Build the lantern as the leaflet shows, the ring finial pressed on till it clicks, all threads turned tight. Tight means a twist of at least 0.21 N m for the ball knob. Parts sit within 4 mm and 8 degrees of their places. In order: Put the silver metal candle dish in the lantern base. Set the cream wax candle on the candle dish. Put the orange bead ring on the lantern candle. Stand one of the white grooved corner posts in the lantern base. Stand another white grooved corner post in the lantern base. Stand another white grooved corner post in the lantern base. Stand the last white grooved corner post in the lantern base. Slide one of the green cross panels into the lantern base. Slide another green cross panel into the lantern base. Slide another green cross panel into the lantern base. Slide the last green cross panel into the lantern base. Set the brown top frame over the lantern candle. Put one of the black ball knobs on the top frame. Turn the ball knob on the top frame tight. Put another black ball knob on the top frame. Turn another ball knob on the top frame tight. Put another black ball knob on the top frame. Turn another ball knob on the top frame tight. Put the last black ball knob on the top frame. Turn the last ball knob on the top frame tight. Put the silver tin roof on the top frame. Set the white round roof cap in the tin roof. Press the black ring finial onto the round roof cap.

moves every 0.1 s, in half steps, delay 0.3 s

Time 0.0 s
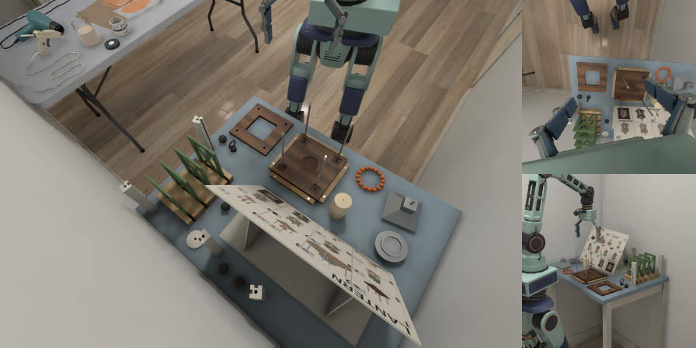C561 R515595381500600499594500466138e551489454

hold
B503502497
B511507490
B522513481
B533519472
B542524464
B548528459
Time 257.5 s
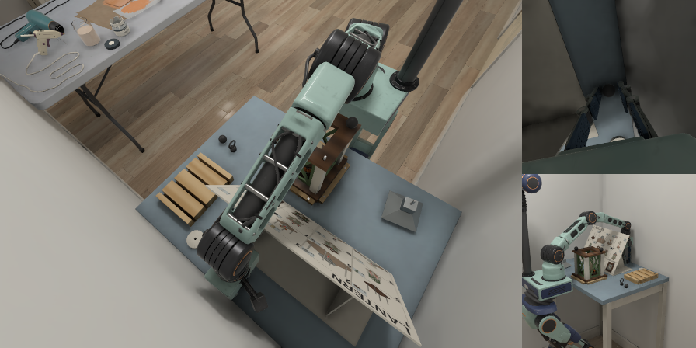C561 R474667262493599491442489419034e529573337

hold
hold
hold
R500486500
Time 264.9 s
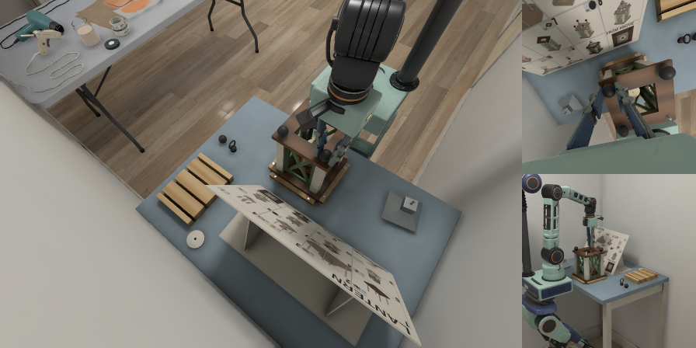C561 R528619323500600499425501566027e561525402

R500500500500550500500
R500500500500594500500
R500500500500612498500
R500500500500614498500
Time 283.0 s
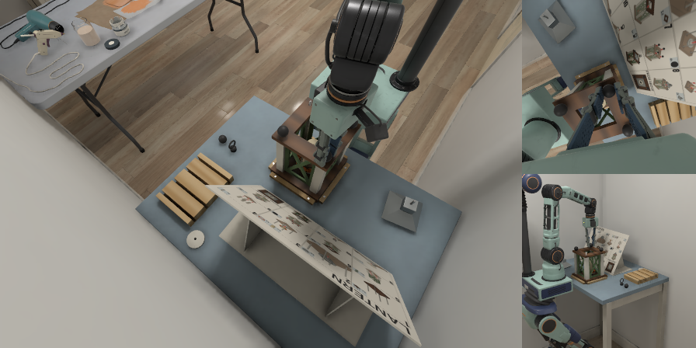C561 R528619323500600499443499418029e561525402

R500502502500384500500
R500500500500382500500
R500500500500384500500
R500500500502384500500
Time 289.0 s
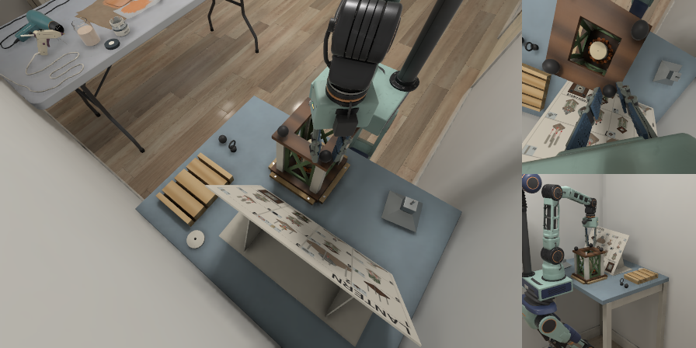C561 R528619323500600498597500524035e561525403

R500500500500384500500
R500500500500382500500
R500500500500386500500
R500500500500386500500
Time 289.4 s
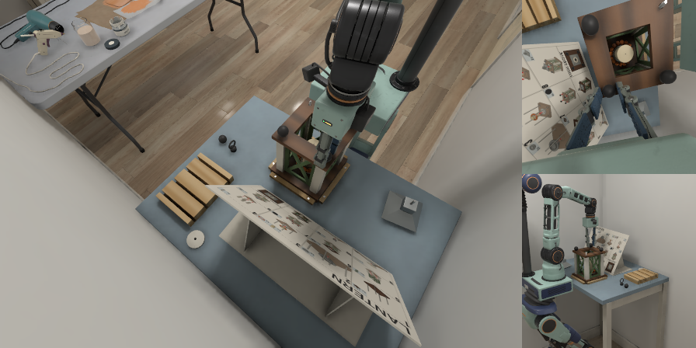C561 R528619323500600499543501590035e560525402

R500500500500384500500
R500500500500398500466
R500500500500482500500
R500500500500570500500
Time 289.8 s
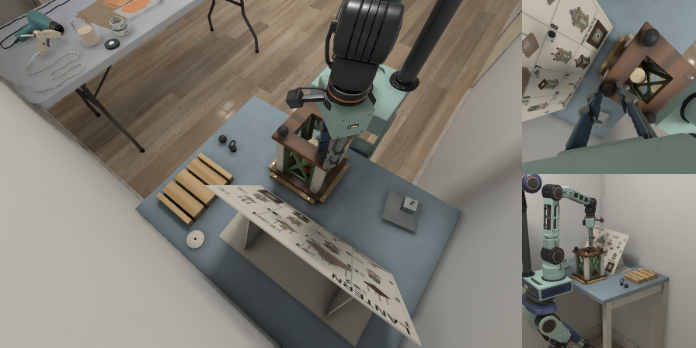C561 R528619323500600499458501591035e560525402

R500500500500610500500
R500500500500616500500
R500500502500618500500
R500500502500618500500
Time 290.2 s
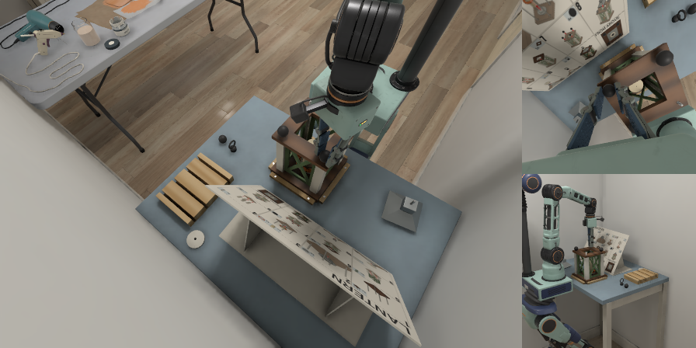C561 R528619323500600499463501593027e560525402

R500500502500616500500
R500500502500616500500
R500500502500616500500
R500500502500618500500
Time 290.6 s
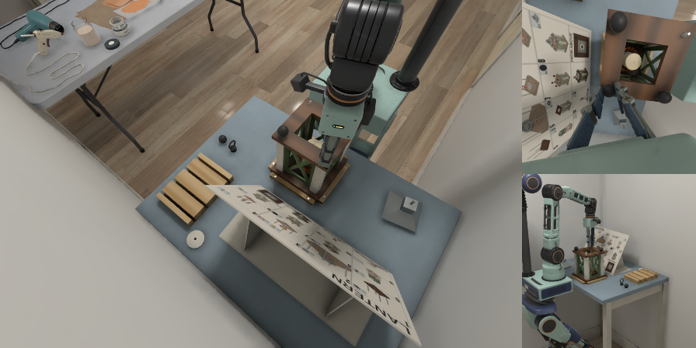C561 R528619323500600499549501587026e560525402

R500500502500616500500
R500500502500616500500
R500500502500618500500
R500500502500618500500
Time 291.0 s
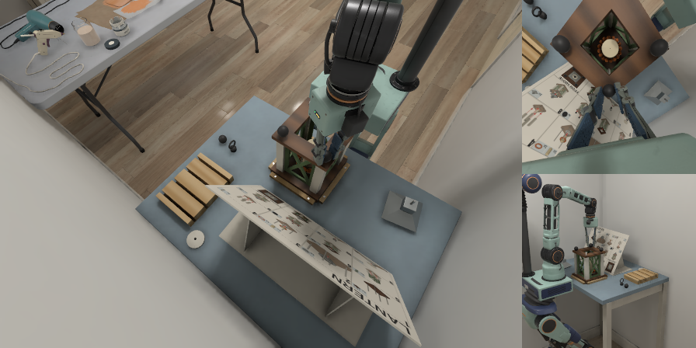C561 R528619323500600499598500518026e560525402

R500500500500618500500
R498500500500620500500
R498500500500620500500
R500500500500618500500
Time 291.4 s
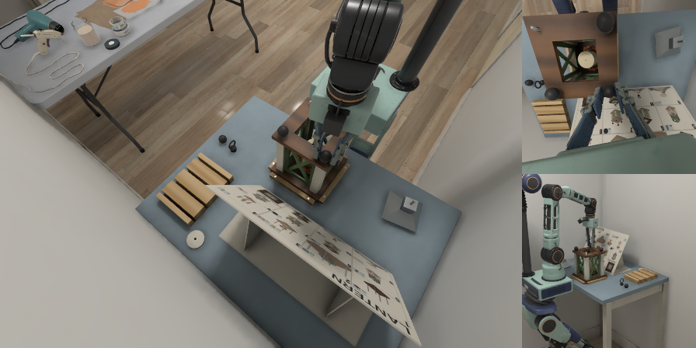C561 R528620323500600499577499436027e561525402

R500500500500620500500
R500500500500618500500
R500500500500618500500
R500498500498612500500
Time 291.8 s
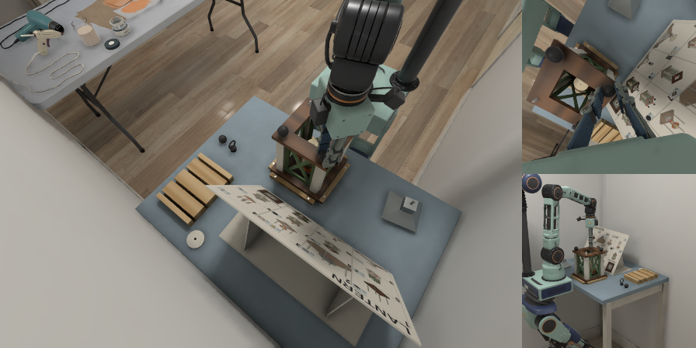C561 R528620323500600499499499400027e560525402

R500498500498570500500
hold
hold
hold
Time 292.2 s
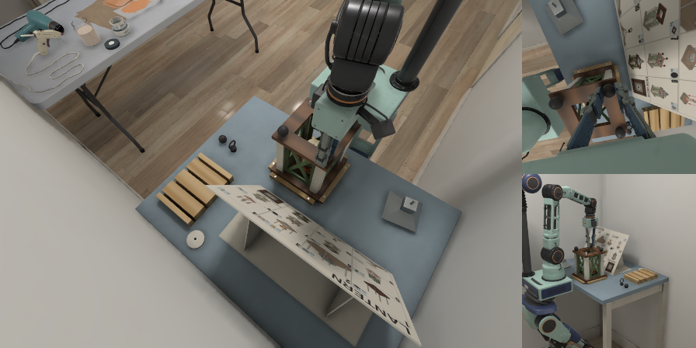C561 R528620323500600499431499427027e561525402

R500498500500502500512
hold
hold
hold
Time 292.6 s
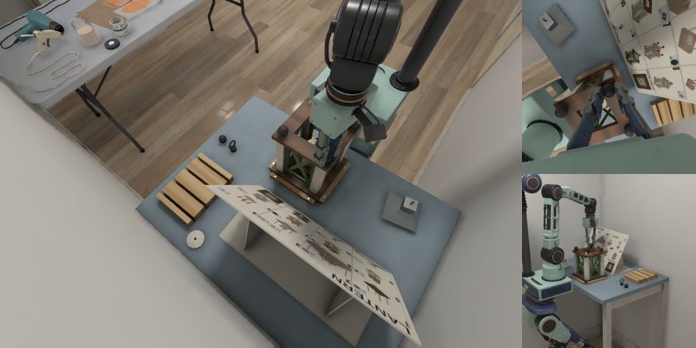C561 R528620323500600498424499435027e561525402

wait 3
R500502500
hold
R500502500
hold
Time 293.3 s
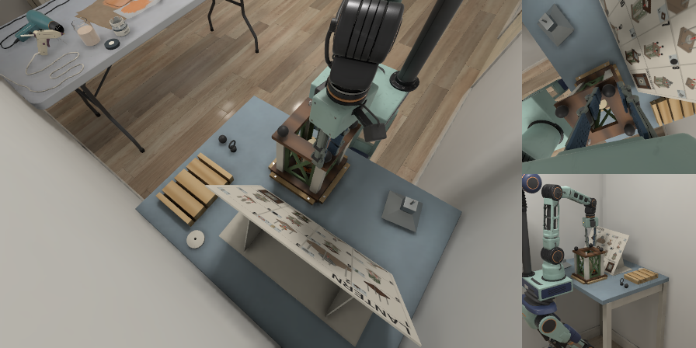C561 R528620323500600498424499435039e561525402

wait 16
R500488500e492500506
R498474501500498500500e491500510
R490452508500488500500e489498520
R475436519500472500510
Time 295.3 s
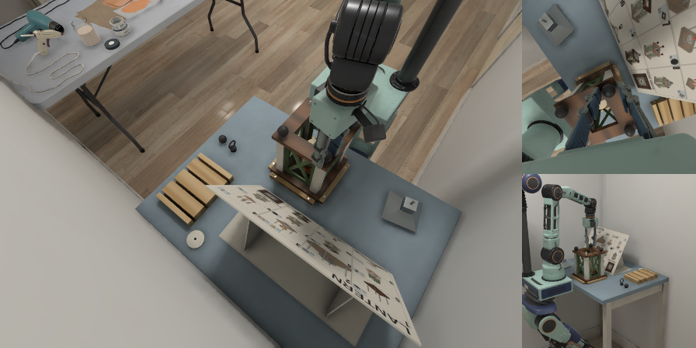C561 R528620323500600499424499435039e561525402

R448432537500446500500
R427448551502426500500
R415474558502414500500
R410490561502406500500
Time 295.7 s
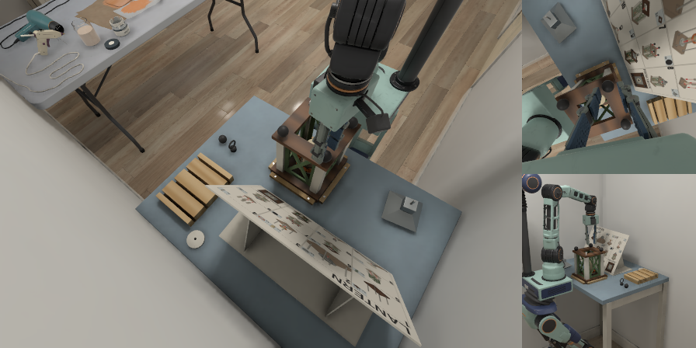C561 R525611326499600498433498426043e559524408

R407496565500404500500
R410504561502406500500
R415518558501410502500
R417532557501412502500
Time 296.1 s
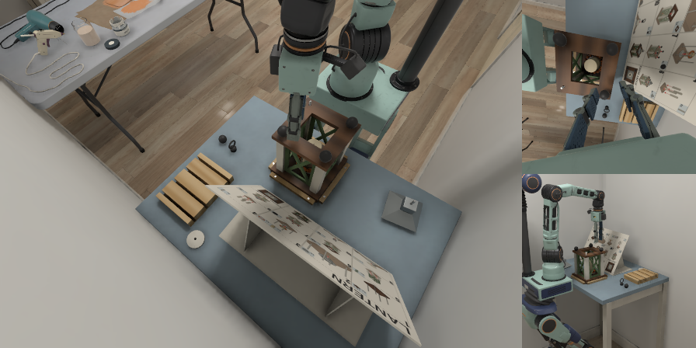C561 R506605339500600498494498400049e557524411

R422550554500418502500
R431568548500426502500e496508427
R436580545501430502500e489514413
R437584541501434502500e472518418
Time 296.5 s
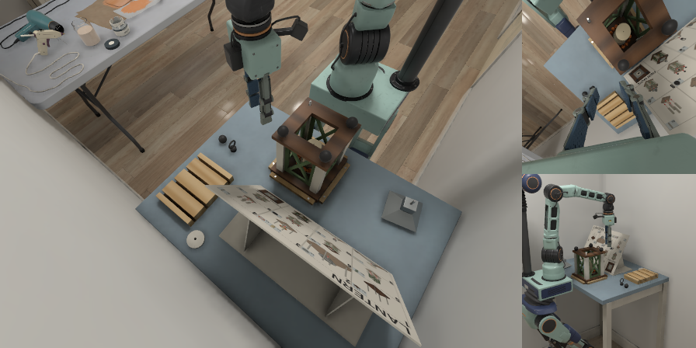C561 R487610352500600498558499418049e556525403

R437588543500436502500e455522430
R437590543500434502500
R440588539500436502500
R444586536500440502500
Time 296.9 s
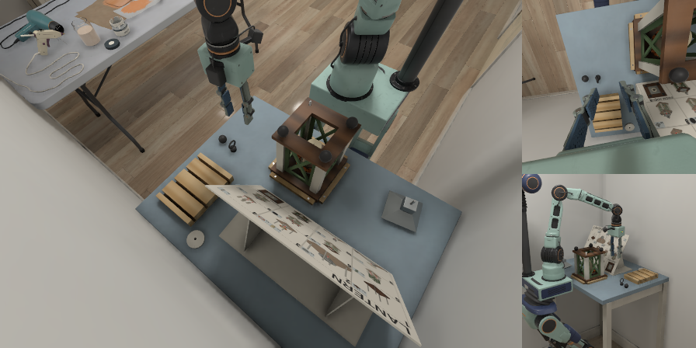C561 R472628362500600499591499458049e550529385

R454580530499450504500
R466572523499464504500
R481552512500480502500
R493534503500490502500
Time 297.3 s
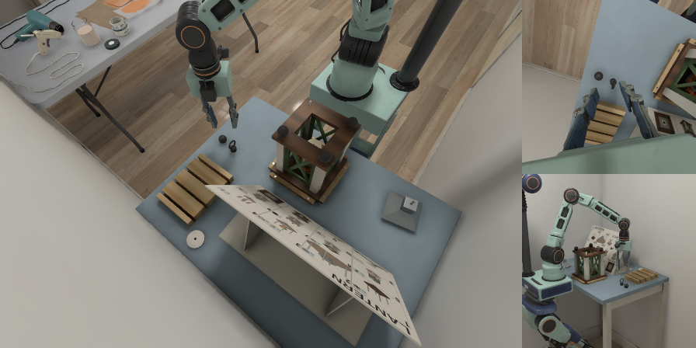C561 R461644370501600499600499498049e538534377

R500514500
R500504500
hold
hold
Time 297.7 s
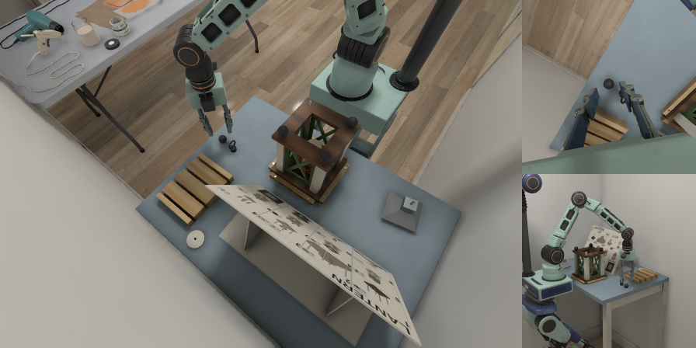C561 R456657374500600499599501517049e530538374

hold
R500514500
R500530500
R500542500
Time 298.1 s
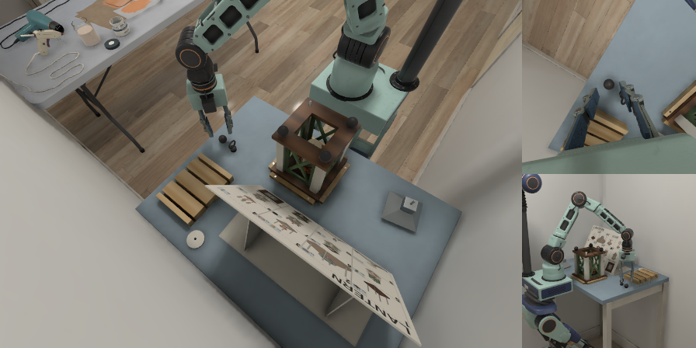C561 R456657374499600499599501517049e530538374

R500546500e480520479
R500536500e486516482
R500522500e492508492
Re498502500
